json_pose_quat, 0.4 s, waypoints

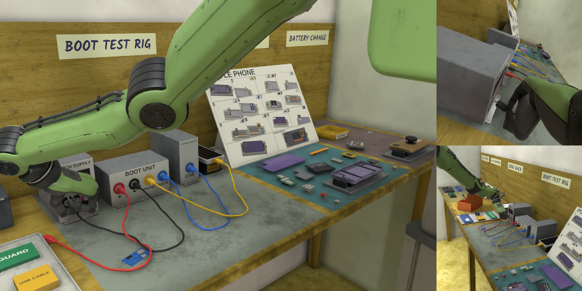R 359 -592 33, 5 -25 -97, -98 -19 0, 0, tips 16 36 106, 19 51 108, 7 44 66, -10 42 59. Base. Camera 361 175 426, -38 -87 -32, -92 40 0
{"arm": {"position": [0.359, -0.592, 0.033], "rotation": [0.079, 0.765, -0.631, 0.099], "gripper": 0.000, "thumb": [0.016, 0.036, 0.106], "index": [0.019, 0.051, 0.108], "middle": [0.007, 0.044, 0.066], "ring": [-0.010, 0.042, 0.059]}, "base": [0.000, 0.000, 0.000]}

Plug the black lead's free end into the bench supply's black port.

{"arm": {"position": [0.353, -0.584, 0.029], "rotation": [0.086, 0.773, -0.620, 0.102], "thumb": [0.018, 0.041, 0.105], "index": [0.020, 0.046, 0.106], "middle": [0.007, 0.044, 0.065], "ring": [-0.010, 0.042, 0.058]}}
